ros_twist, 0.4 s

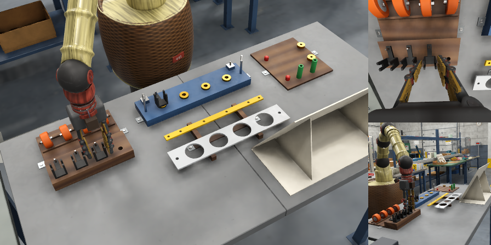R 478 -547 77, -1 0 -100, 25 97 0, 46. Camera 1237 -832 992, -53 43 -73, 67 74 -5

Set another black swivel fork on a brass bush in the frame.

twist: {linear: {x: -0.001, y: 0.002, z: -0.010}, angular: {x: 0.00, y: 0.00, z: 0.00}}
gripper: {position: 0.046}
